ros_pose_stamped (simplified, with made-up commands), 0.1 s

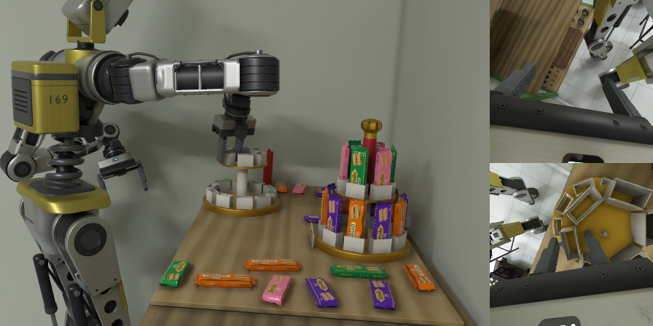R 367 -185 1009, 2 26 -97, 99 -10 0, 42. L 211 113 859, -5 -62 -78, -82 47 -32, 110. Base. Camera -538 -1291 1292, 64 74 -20, 76 -65 4
right_pose: {position: {x: 0.3673, y: -0.1853, z: 1.0091}, orientation: {x: -0.736, y: -0.665, z: -0.095, w: 0.088}}
right_gripper: {position: 0.0419}
left_pose: {position: {x: 0.2108, y: 0.1128, z: 0.8585}, orientation: {x: 0.432, y: -0.839, z: 0.282, w: 0.174}}
left_gripper: {position: 0.1100}
base: {forward: 0.0000, left: 0.0000, turn_left: 0.000}

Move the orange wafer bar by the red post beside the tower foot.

right_pose: {position: {x: 0.3672, y: -0.1853, z: 1.0141}, orientation: {x: -0.736, y: -0.665, z: -0.095, w: 0.088}}
left_pose: {position: {x: 0.2108, y: 0.1128, z: 0.8586}, orientation: {x: 0.432, y: -0.839, z: 0.282, w: 0.173}}
